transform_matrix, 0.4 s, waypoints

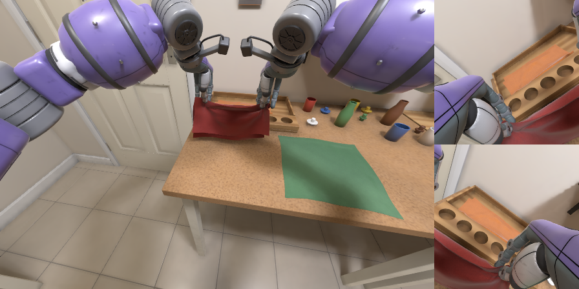R 634 -65 152, 1 0 -100, 100 -3 1, 0, tips 17 47 122, 27 55 126, 4 53 125, -12 49 122. L 639 108 152, 0 0 -100, -100 3 0, 0, tips 14 -48 120, 22 -57 125, 4 -57 124, -13 -54 122. Base. Head 8 42. Camera 210 12 362, 74 10 -67, 14 -99 0
right matrix: 0.025 1.000 0.005 0.634 1.000 -0.025 -0.002 -0.065 -0.002 0.005 -1.000 0.152; gripper: 0.000; thumb: 0.017 0.047 0.122; index: 0.027 0.055 0.126; middle: 0.004 0.053 0.125; ring: -0.012 0.049 0.122
left matrix: -0.026 -1.000 0.000 0.639 -1.000 0.026 -0.001 0.108 0.001 0.000 -1.000 0.152; gripper: 0.000; thumb: 0.014 -0.048 0.120; index: 0.022 -0.057 0.125; middle: 0.004 -0.057 0.124; ring: -0.013 -0.054 0.122
base: 0.000 0.000 0.000
head: 0.140 0.733

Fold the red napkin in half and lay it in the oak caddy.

right matrix: 0.026 1.000 0.000 0.637 1.000 -0.026 -0.001 -0.065 -0.001 0.000 -1.000 0.149; thumb: 0.019 0.070 0.110; index: 0.020 0.037 0.118; middle: 0.005 0.045 0.121
left matrix: -0.026 -1.000 -0.004 0.642 -1.000 0.026 -0.001 0.108 0.001 0.004 -1.000 0.150; thumb: 0.018 -0.068 0.109; index: 0.020 -0.040 0.117; middle: 0.004 -0.052 0.121
base: 0.095 -0.017 0.000
head: 0.139 0.734
